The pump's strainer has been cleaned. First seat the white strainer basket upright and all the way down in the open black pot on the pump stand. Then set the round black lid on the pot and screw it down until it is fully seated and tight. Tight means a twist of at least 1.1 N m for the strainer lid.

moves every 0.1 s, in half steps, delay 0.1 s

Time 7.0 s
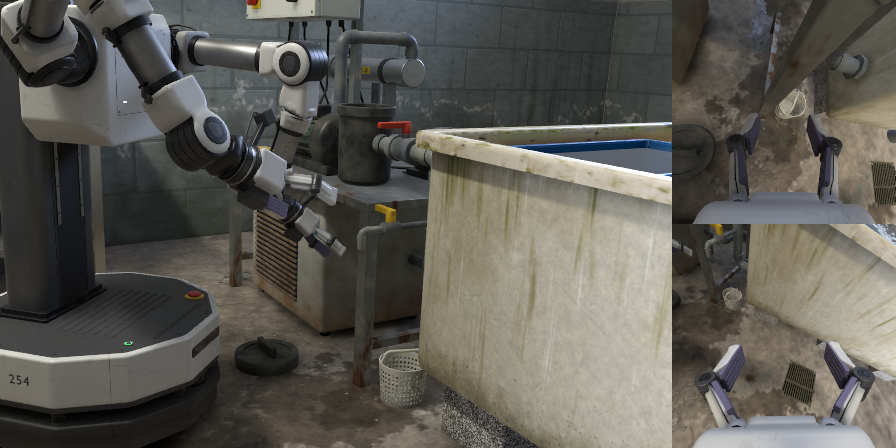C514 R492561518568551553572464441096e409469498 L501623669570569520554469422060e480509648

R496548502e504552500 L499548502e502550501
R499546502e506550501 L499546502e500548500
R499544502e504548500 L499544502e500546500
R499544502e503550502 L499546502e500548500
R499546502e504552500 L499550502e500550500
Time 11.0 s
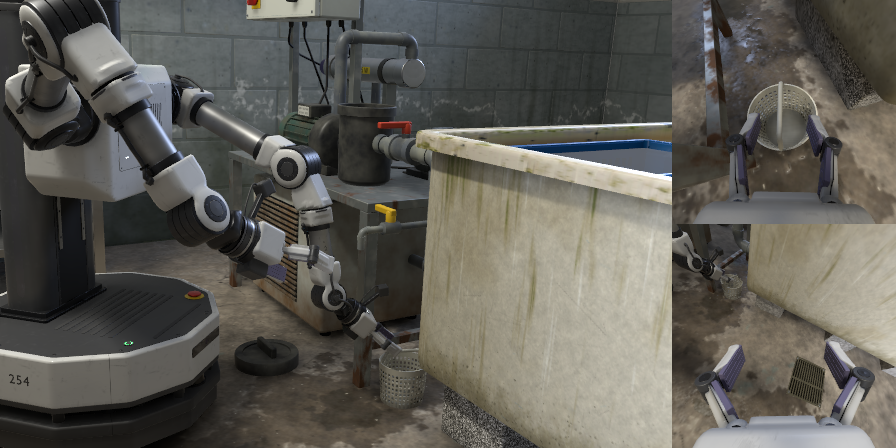C514 R492585518568551553572464441096e408495498 L540676657574563523521511403060e478567658

hold
L498500499
hold
hold
hold
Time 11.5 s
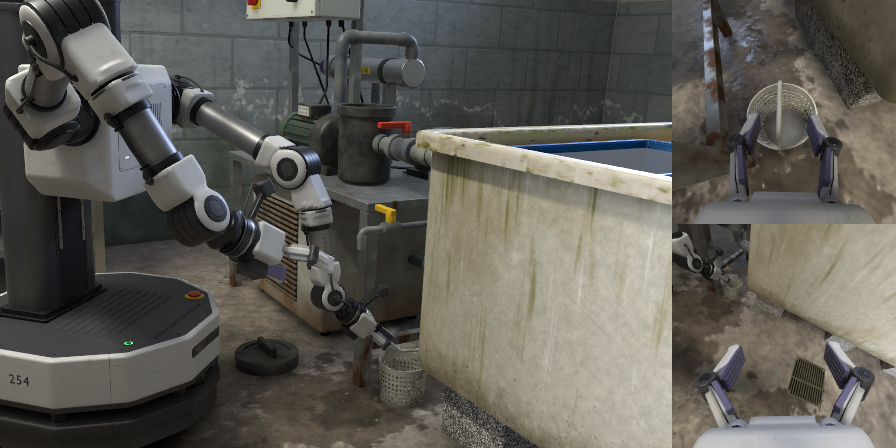C514 R492585518568551553572464441096e408495498 L540676657574563523521511403060e478567657

L502498504500500500489
L509500508498500499478
L518506513498498499500
L523512516498498499489
L527516518498498499500
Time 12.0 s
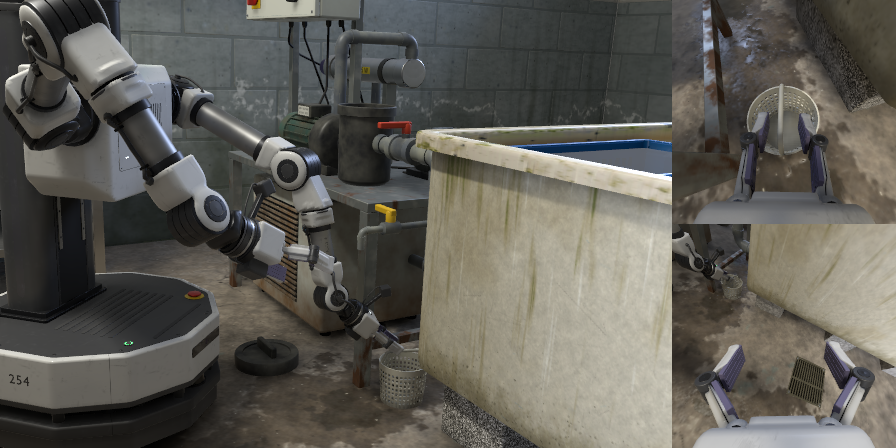C514 R492585518568551553572464441096e408495498 L543677659574563524522510403028e478569659

L529520517
L528520512
L523516509
L515510506499500497500
L509506505
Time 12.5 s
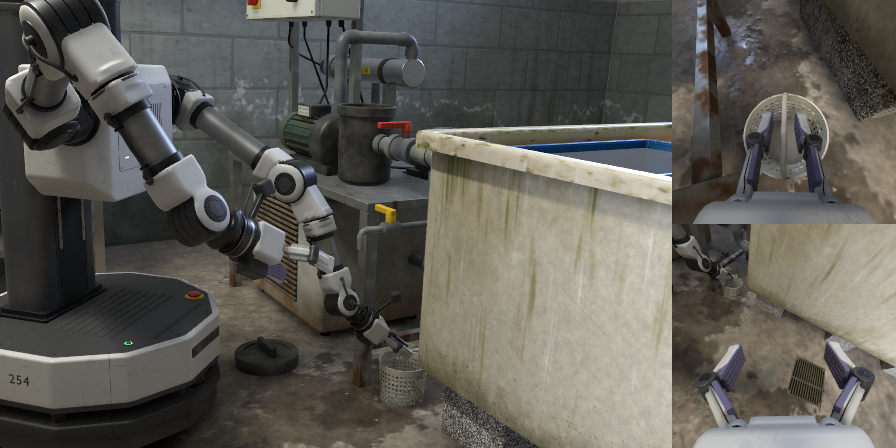C514 R492585518568551553572464441096e408495498 L549681662574563524523510403028e476577664

hold
hold
hold
L500498500500500500472
hold
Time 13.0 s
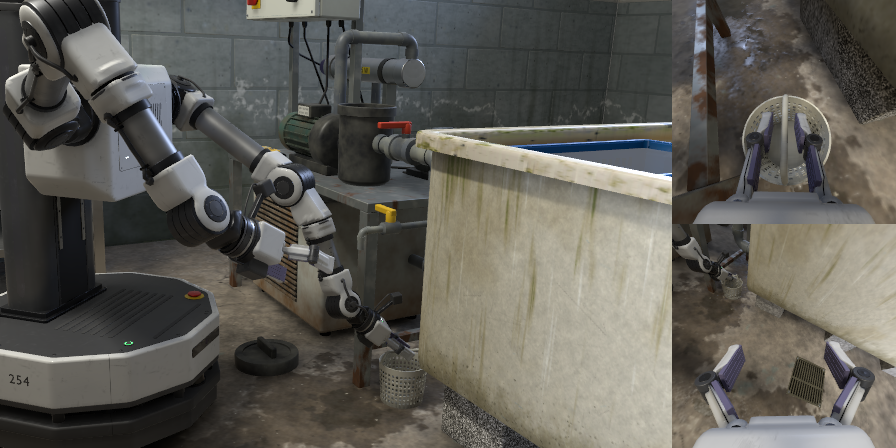C514 R492585518568551553572464441096e408495498 L550682662574563524523509403026e475579664

hold
hold
hold
hold
hold
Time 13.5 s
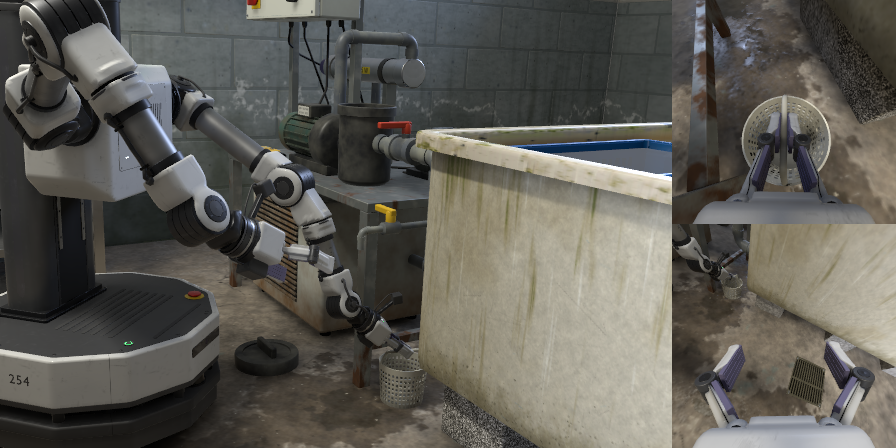C514 R492585518568551553572464441096e408495498 L550682662574563524523510403007e475579664

hold
L492490493498496499500
L484480484497490498500
L467466469495482497500
L449458461491474499500
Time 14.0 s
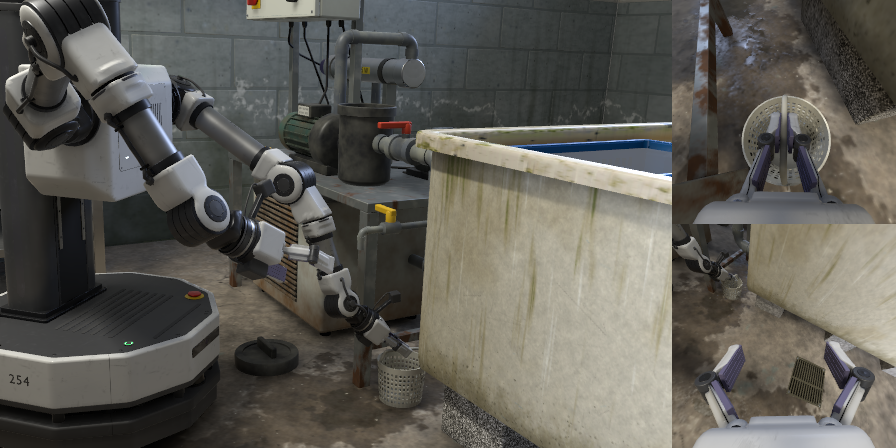C514 R492585518568551553572464441096e408495498 L547679659574562527529507404007e476575660

L428452453487466506500
L412448456483460513500
L400450469481456521500
L392452486478456526500
L388452509478454529500
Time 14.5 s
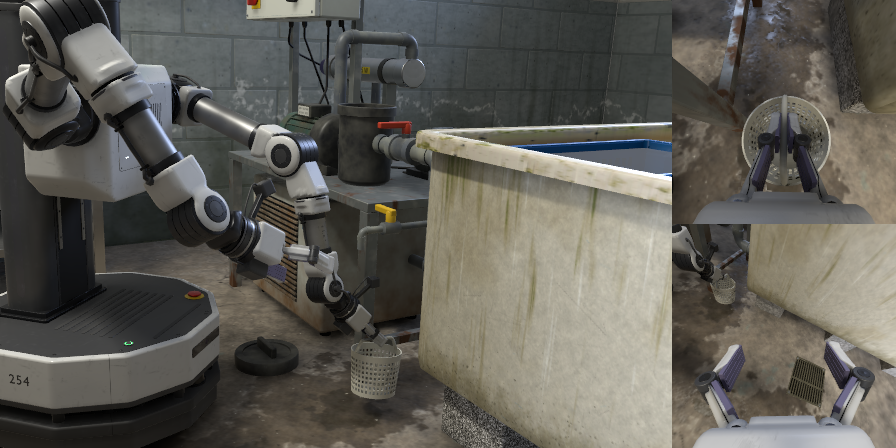C514 R492586518568550553572464441096e408495498 L529669650559572537553500415007e476558648

L392450527484452528500
L398444547491452523500
L406438561498450520500
L418432573505450515500
L429424574509450512500
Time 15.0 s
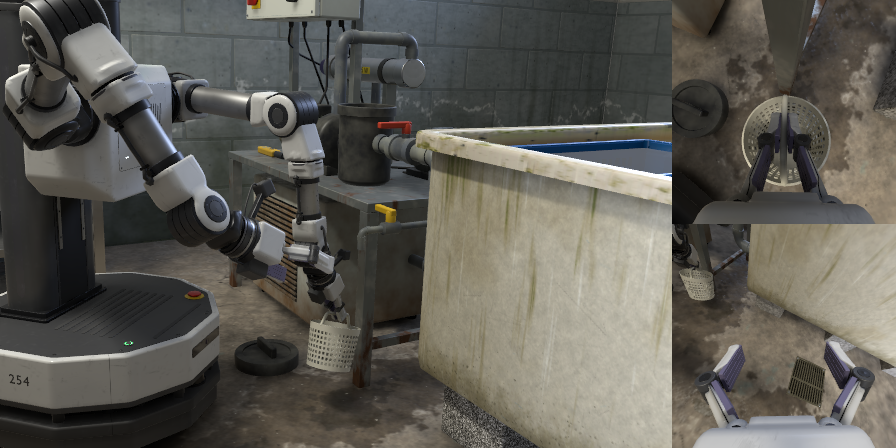C514 R492585518568550553572464441096e408495498 L503654661526584547583506445007e476531641

L438416575514452508500
L446408573515454506500
L453402568517456503500
L459394562517456503500
L463388555517460503500
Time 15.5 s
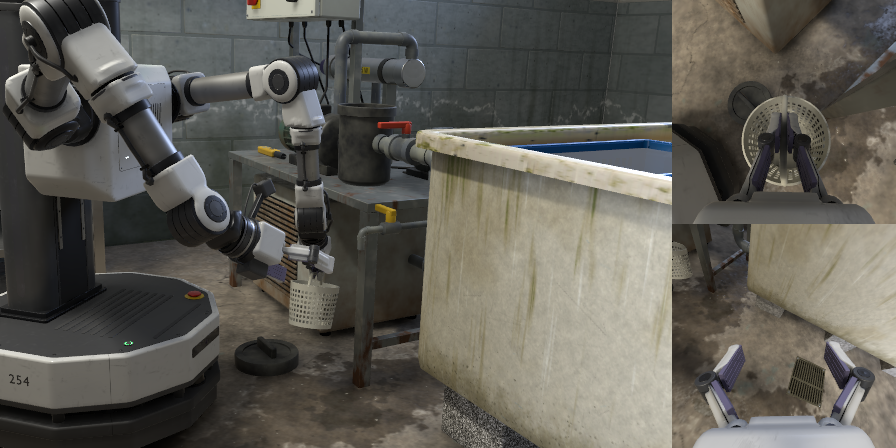C514 R492585518568550553572464441096e408495498 L490632677502578562597513480007e475512644

L467384548516464505500
L470380540516468505500
L474378533516472505500
L476376525514476504500
L479376520511480504500
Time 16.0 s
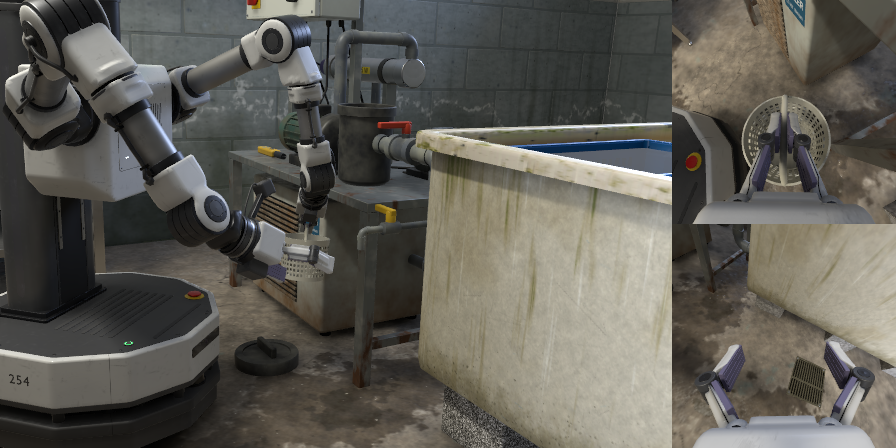C514 R492585518568550553572464441096e408495498 L484607686485571569599516504007e470494648

L483374518510484503500
L487374518510486503500
L494374515508490502500
L496376514508492502500
L504374514507496500500
